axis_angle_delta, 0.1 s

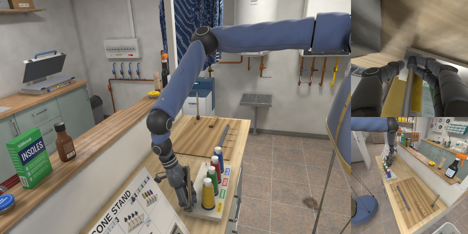R 629 85 912, -36 1 -93, 23 -97 -10, 26, tips 0 -24 176, 15 26 178, -15 23 178. Base. Camera 376 784 1600, 35 -85 -39, -94 -35 -7

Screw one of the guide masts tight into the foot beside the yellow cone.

position: -0.1 0.0 0.1; rotation: -0.02 -0.03 1.00 12.0; gripper: 2.5; thumb: 0.0 -0.1 0.0; index: 0.0 -0.1 0.0; middle: 0.0 0.0 0.0
base: 0.0 0.0 0.0
